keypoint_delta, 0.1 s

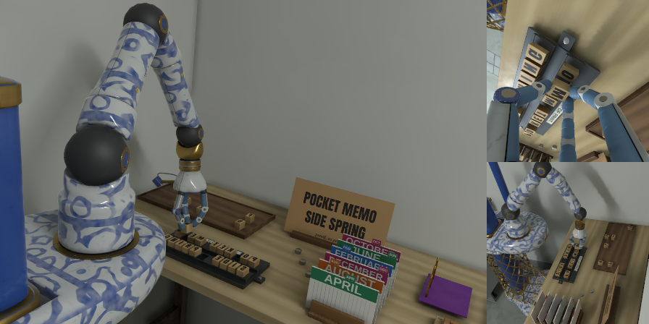R -95 550 1131, 8 99 -15, 51 9 85, 21, tips 0 -34 146, 9 5 147, -9 5 146. Base. Camera 611, 3 30 95, 99 -10 0

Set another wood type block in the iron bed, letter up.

R501501500507502512492499487t500508498i501495499m499495499 B500500500
